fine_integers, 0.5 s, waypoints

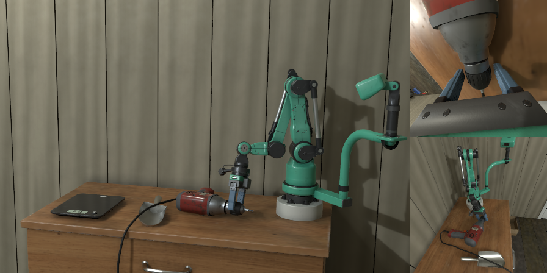R 204 -59 39, 26 17 -95, -82 -48 -31, 53. Camera 1213 1365 570, -52 -83 -18, -85 53 2
20385,-5864,3873,-24835,14120,-2042,5257

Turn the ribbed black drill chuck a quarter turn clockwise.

20392,-5832,3873,-24955,14176,-1956,7
